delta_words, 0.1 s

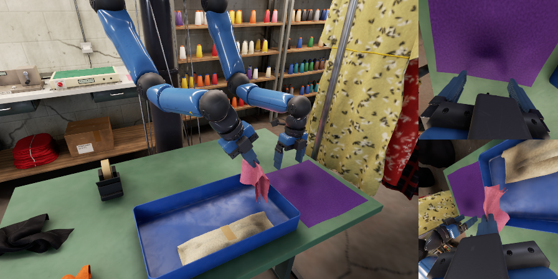R 126 393 567, 52 85 12, -77 53 -36, 3. L 297 508 728, 0 100 0, -91 0 -42, 94. Base. Camera 548, 0 49 87, 100 1 0

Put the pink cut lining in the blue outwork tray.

R left 8 down 6 near 2 tipaway 1 tipright 1 open 1 L right 0 B500500500
